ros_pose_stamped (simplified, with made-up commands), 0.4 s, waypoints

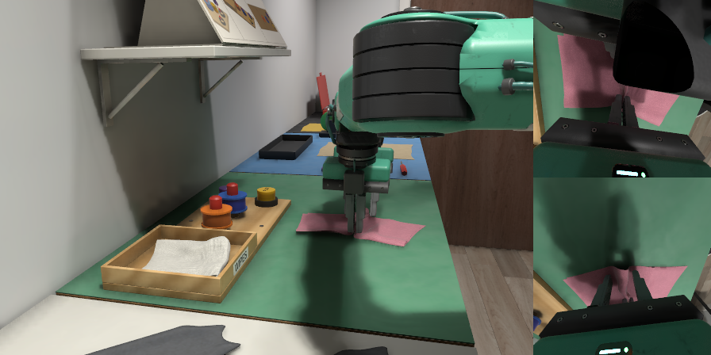R 535 -161 22, 2 22 -98, -100 5 -1, 38. L 539 -80 17, 0 -10 -99, -100 5 -1, 3. Base. Camera 490 748 313, 24 -94 -24, -97 -24 -2
right_pose: {position: {x: 0.5350, y: -0.1611, z: 0.0219}, orientation: {x: -0.684, y: 0.721, z: 0.072, w: 0.081}}
right_gripper: {position: 0.0377}
left_pose: {position: {x: 0.5390, y: -0.0797, z: 0.0173}, orientation: {x: 0.689, y: -0.723, z: 0.037, w: 0.035}}
left_gripper: {position: 0.0033}
base: {forward: 0.0000, left: 0.0000, turn_left: 0.000}

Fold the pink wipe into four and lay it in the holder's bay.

right_pose: {position: {x: 0.5360, y: -0.1435, z: 0.0226}, orientation: {x: -0.677, y: 0.714, z: 0.121, w: 0.131}}
left_pose: {position: {x: 0.5391, y: -0.0788, z: 0.0156}, orientation: {x: 0.689, y: -0.723, z: 0.037, w: 0.035}}
left_gripper: {position: 0.0045}
base: {forward: 0.0000, left: 0.0000, turn_left: 0.001}
